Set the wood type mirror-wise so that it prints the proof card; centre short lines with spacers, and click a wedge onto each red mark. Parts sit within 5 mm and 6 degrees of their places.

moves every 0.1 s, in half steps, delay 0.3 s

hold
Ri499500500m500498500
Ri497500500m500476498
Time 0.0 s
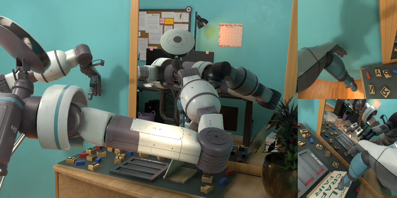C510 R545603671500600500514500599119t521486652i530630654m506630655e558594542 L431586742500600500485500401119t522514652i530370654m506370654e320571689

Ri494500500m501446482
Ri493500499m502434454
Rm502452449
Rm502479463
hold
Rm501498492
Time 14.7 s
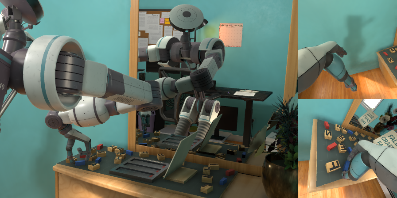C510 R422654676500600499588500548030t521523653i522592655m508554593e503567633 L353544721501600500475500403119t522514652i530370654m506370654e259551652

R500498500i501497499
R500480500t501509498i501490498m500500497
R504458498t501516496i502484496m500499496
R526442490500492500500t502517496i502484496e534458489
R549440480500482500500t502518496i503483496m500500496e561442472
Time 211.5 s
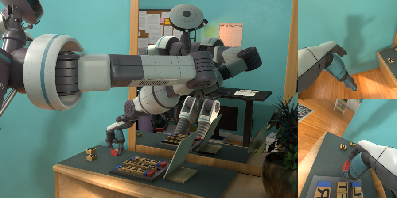C510 R467641679501600500432500573023t521526653i522586654m509554586e550535582 L353544721501600500475500403119t522514652i530370654m506370654e259551652

R592500455500566500500
R592500455501566498500m500501498
R592502458500564497500e508502432
R592504458498562499500e504494447
R588506460498560499500
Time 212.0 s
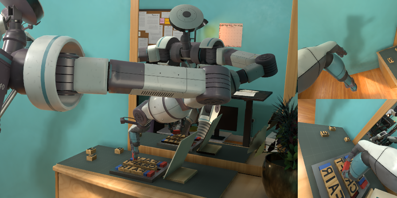C510 R489641668500600500479500598024t521526653i522586654m509554581e558544553 L353544721501600500475500403119t522514652i530370654m506370654e259551652

R565518470500546497500
R538530481498526499500
R516526492498512499500
hold
R497502500
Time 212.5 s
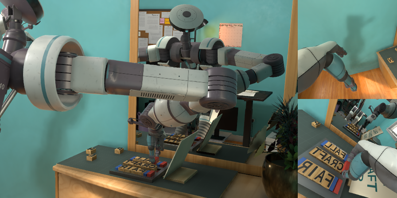C510 R515642656501600501538499592024t521526653i522586654m509555579e559544538 L353544721501600500475500403119t522514652i530370654m506370654e259551652

hold
hold
hold
R498504506500502500500
R497506510500504500500
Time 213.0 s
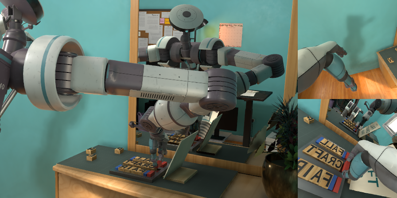C510 R517645655501600500543500590024t521526653i522586654m509555579e559545539 L353544721501600500475500403119t522514652i530370654m506370654e259551652

R498512509
R500516503
R500518500
R500518500
R500516500
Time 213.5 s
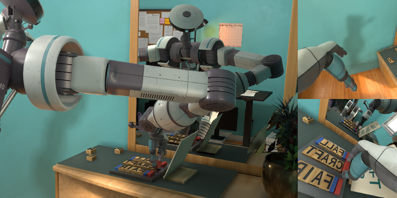C510 R516646657501600500545500590024t521526653i522586654m509555579e559545541 L353544721500600500475500403119t522514652i530370654m506370654e259551652

R500510500
R500508500
R500506500
R500506500
hold
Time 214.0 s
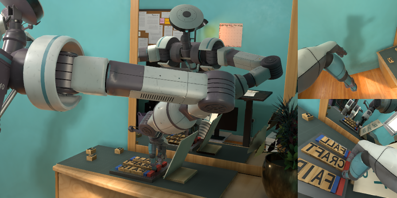C510 R516651657501600500545500589024t521526653i522585654m509555579e558547543 L353544721500600500475500403119t522514652i530370654m506370654e259551652

hold
hold
R500500500t501514498i502487498
R500502500t500505499i500496499
Rt500499500i500500499
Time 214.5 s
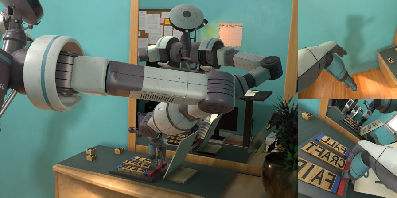C510 R516652657501600500545500589024t521526653i523585654m509555579e558547543 L353544721500600500475500403119t522514652i530370654m506370654e259551652

R500500500i500500499
Rt500499500i500501500
R500498500
Rt500498500i499503500
R500496500
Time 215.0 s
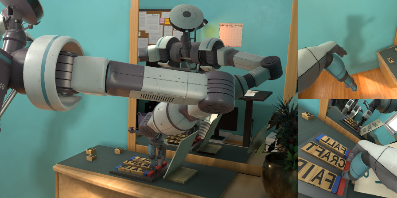C510 R516652657501600500545500589027t521523653i522587654m509555579e558547543 L353544721501600500475500403119t522514652i530370654m506370654e259551652

R500482500
R500468500t501500500i500502500m500499506
R500476500t501502500i500502500m500500507
Rm500500507
Rm500500507
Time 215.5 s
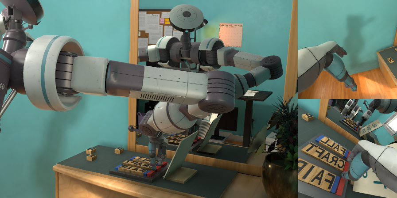C510 R516649657501600500545499589030t521522653i522590654m509555580e558547542 L353544722500600500475500403119t522514652i530370654m506370654e259551652

R502500501m500499506
Rt500502500m499500505
R500496500501496498500t500505500i500496500
R500496497501490498500t500508500i501493500
R500496497503488500500t500510500i501490500
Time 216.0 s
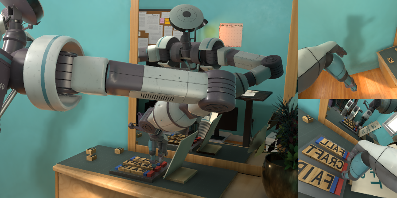C510 R516647657501600500545500590029t522524653i522592654m509554591e559546541 L353544722500600500475500403119t522514652i530370654m506370654e259551652

R500496497503488500500t500511500i501490500
R501496498503486500500t500501500i500499500
R501498498503486500500t501512497i502488497m500500498
R500500497503486500500t499500500i500499500m501500500
R500500497503486500500t500502501i500499501
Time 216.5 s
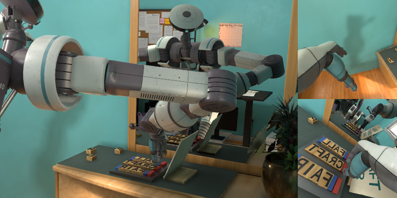C510 R516646657502600502536497593011t522536653i523581654m508554593e559545538 L353544721501600500475500403119t522514652i530370654m506370654e259551652

R501500498503488500500i499502502m500500501
R501500498503488500500t500505499i500496499
R501500498503492500500t502519494i503481494m500500497
Rt500502500i500499500m500500501
Rt499494501i499505502m500500501
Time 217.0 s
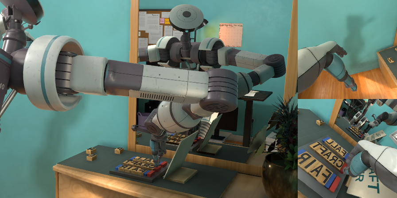C510 R516646656503600505524495597008t522539654i523579655m509554593e559545535 L353544721501600500475500403119t522514652i530370654m506370654e259551652

Rt499490503
R500502500t500497501i500502501
R498510499t500502500i500499500
R498516499499500502500t500508498i501493498m500500497e500496513
R500518500t499500500i500499500m500499500e500498513
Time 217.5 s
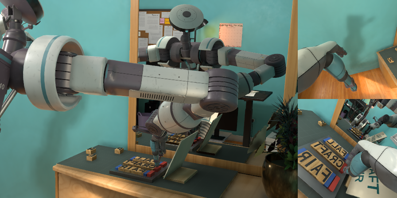C510 R517646656503600506521494597005t522540653i524576655m509554593e559544534 L353544721501600500475500403119t522514652i530370654m506370654e259551652

R500516503t500498501m500500501
R500522497
R502530497
R502538497494500501500t501495501
R504544501490500503500t501493502
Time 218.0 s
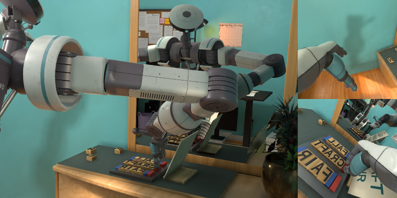C510 R516649656502600505521494598000t521544652i524574655m509554593e559544536 L353544721501600500475500403119t522514652i530370654m506370654e259551652

R504544501488500503500t502492502
R504544498486500502500t502492503
R502544497489500501500i500502501
Rt501496501
Rt501502499i500499500m500500498
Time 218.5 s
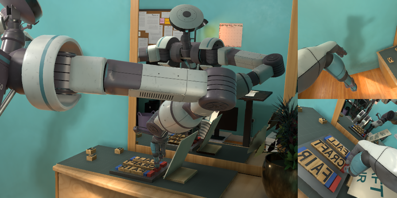C510 R517649657500600500521500598000t521544652i524573654m509554593e559544538 L352544721501600500475500403119t522514652i530370654m506370654e259551652

Rt501505498i500497499m500499496
R500540490t501505499i500498500
R500524490t501503499i500499500m500500499
R502504491t501499500i500503501m500500502
R504490501496500499500t500494501i499505501m500500503
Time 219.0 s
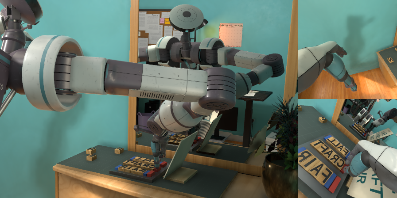C510 R517649657500600498521502598000t521542652i524571653m509554591e559544539 L352544721501600500475500403119t522514652i530370654m506370654e259551652

R510482516501500498500m500500503
R519482543507500498500
R527494562510500497500
R528500561510500497500e498502534
R522502546510500497500e499500524
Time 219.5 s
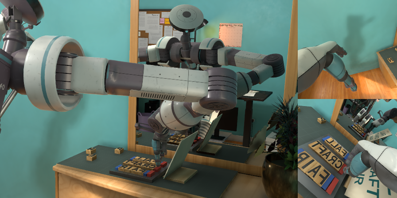C510 R518646659500600498521501598005t521540653i524576655m509554593e559544539 L353544721500600500475500403119t522514652i530370654m506370654e259551652

R513500523
hold
hold
hold
R499502502
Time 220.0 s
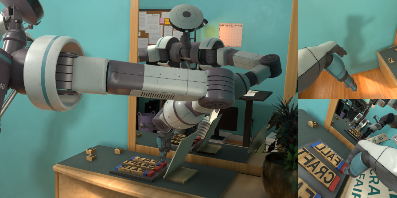C510 R524646671502600505521495598006t521539653i524577655m509554593e559545546 L353544722500600500475500403119t522514652i530370654m506370654e259551652

hold
hold
R500502500
hold
hold
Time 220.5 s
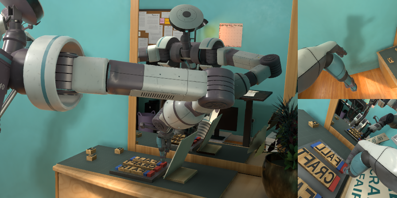C510 R524646671502600505521494598006t521539653i524577655m509554593e558545546 L353544722501600500475500403119t522514652i530370654m506370654e259551652

hold
R498508499
R500516497t501506499i501494499m500500498
R501518498t500501500i500499500m500501500
R502516501t500503499i500497499
R500520500t501509497i502491497m500500497
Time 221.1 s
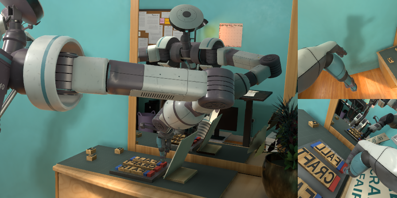C510 R524647671502600505521494598006t521539653i524577655m509554593e558545546 L353544721501600500475500403119t522514652i530370654m506370654e259551652

R501530498t501514496i502487496
R504538501494500501500t503518494i503484494m500499496
R506542505492500501500t503518495i502489496m500500496
R508542509489502501500t503514496i501494497m500500496
R508542509489502501500t503512497i500496498m500500496
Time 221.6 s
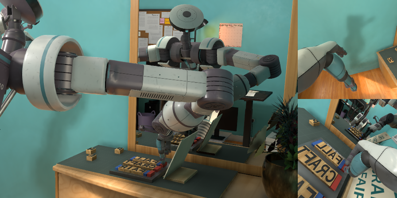C510 R523649671502600505521494598000t521544651i526566652m509554590e558546547 L352544721501600500475500403119t522514652i530370654m506370654e259551652

R508540506492500501500t501494503i497513504m500500506
R509540505t502493503m500500503
Rt503492504i498514505m500500507
Rt503493503i497514505
Rt504494503i498515505
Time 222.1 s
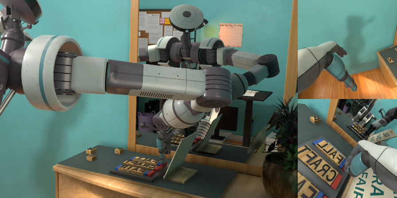C510 R523649671499600495521505598000t520546651i526562651m509554586e558545551 L352544721501600500475500403119t522514652i530370654m506370654e259551652

R505506504500500500500t504493502i497517504 L507504508
Rt505493502i497519504 L507504508
Rt501497500i497518503
Rt499502499i498514503
Rt498504499i498515503
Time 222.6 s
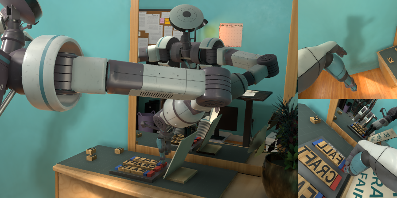C510 R523649671499600494520506598000t522541654i525569654m509554593e558545551 L352544721501600500475500403119t522514652i530370654m506370654e259551652

R504516498i498514503
R508534496498502499500
R510550490498502499500
R510552487
R512552489496502499500
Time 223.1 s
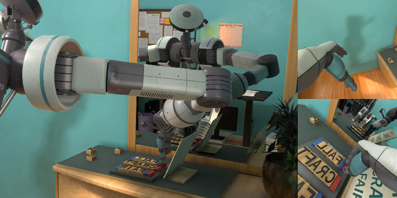C510 R523649672499600496520504598004t522540654i524576655m509554593e558545551 L352544721501600500475500403119t522514652i530370654m506370654e259551652

hold
hold
R512532492t499497500i497515503
R509512489t499496500
R503500480i497514502
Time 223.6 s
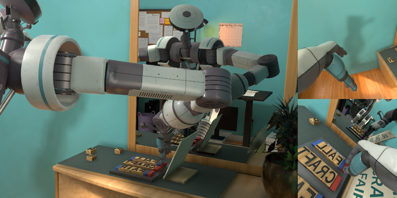C510 R523649672500600499521501598002t522542653i524575655m509554593e558546550 L351544720501600500475500403119t522514652i530370654m506370654e258551652

R496492466498502499500t500499500
R477492439502502497500i498505500
R457494412507500498500i501493499e502490433
R450498399508500499500i502489498
R450500402508500499500i501489498
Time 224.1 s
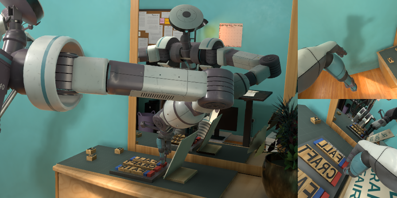C510 R523648668500600497521503598013t521538653i522589657m509554593e559545545 L353544722501600500475500403119t522514652i530370654m506370654e259551652

R461502420t500501500i501494499
R471502444503500500500
R484504472
R495504491
hold
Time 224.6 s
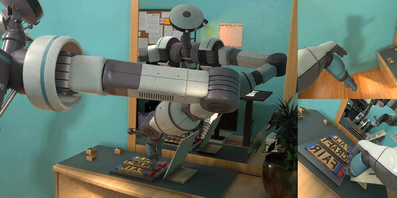C510 R511647644502600504522495598007t521539653i523578655m509554593e558543526 L353544721501600500475500403119t522514652i530370654m506370654e259551652

hold
R500506503t500501500i500498500
R499510504t500502499i500496499m500500499
R500514503t501507498i501492498m500500497
R502516501t500501500i500499500m500501500
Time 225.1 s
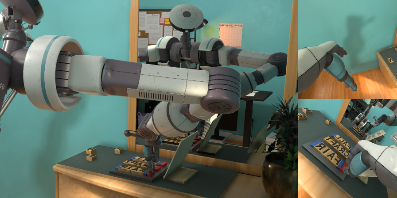C510 R509647640502600505522495597006t521539653i524577655m509554593e558543523 L353544722501600500475500403119t522514652i530370654m506370654e259551652

R501520498i500502501m500500501
R502530497t500499500i500501500m500500501
R504538498494500501500t500502500i500497499m500500497
R506542499490500503500m500499496
R507544501488500503500t501503500i501495499m500500496
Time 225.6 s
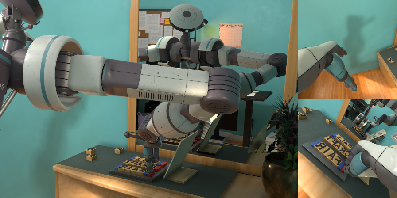C510 R509649641502600505522495598000t521544652i524572654m509555593e558543525 L352544721501600500475500403119t522514652i530370654m506370654e259551652

R506544499486500502500m500500496
R505544497487500500500t500503499i500498499m500500496
Rt500502499i500501500m500500496
R502544491t500502500m500500496
Rt500504499i500500501
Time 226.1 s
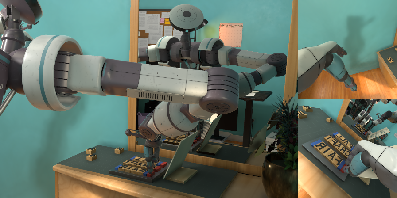C510 R509649642500600500521500598000t522543652i524570654m509554589e559544527 L352544721501600500475500403119t522514652i530370654m506370654e259551652

R502540491t500506499i500498500
R502522491t500500499i499503501m500500502
R502504491t500490501i498514502m500498505
R502498494497504500500t499480501i497521501m500500509
R502494497500508500500t499482501i497521501
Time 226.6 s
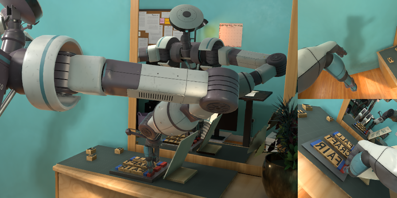C510 R509649642500600498521502598000t522542653i525570653m509554583e559544528 L352544721501600500475500403119t522514652i530370654m506370654e259551652

R500494497501508498500t500489500i498518500
R498494499501508498500i499505500m500501502
R500494500501510498500i500499500
R500496500501512498500
R498500499503514500500
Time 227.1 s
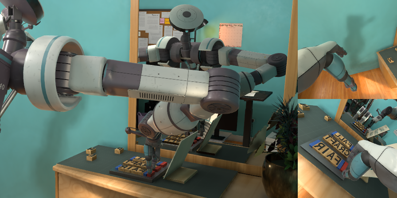C510 R510648641500600497526503597028t521525653i522593654m509554592e558544527 L353544721501600500475500403119t522514652i530370654m506370654e259551652

R498502499503516500500
R498502499502516497500
R498504499502514497500e502498517
R498514499501508498500
R500522500
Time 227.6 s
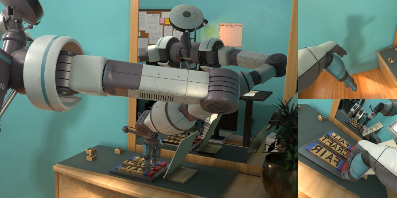C510 R509647641500600499536501593030t521523653i522592654m509555593e559544528 L353544722501600500475500403119t522514652i530370654m506370654e259551652

R501524498500500500500
R500518500
R500514500
R500510500
Rt500501500
